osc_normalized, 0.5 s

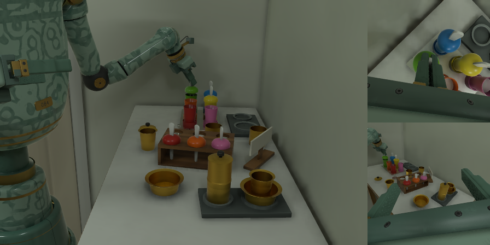R 352 -190 1169, 43 90 -7, 86 -38 35, 110. L 302 632 957, 31 45 -83, 82 -57 -1, 3. Base. Camera 825 -706 1326, -36 86 -35, 92 39 2

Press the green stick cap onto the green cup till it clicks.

[0.000, 0.000, 0.000, 0.000, 0.000, 0.000, -1.00, 0.002, 0.003, -0.083, -0.008, 0.010, 0.001, 1.00, 0.000, 0.000, 0.000]
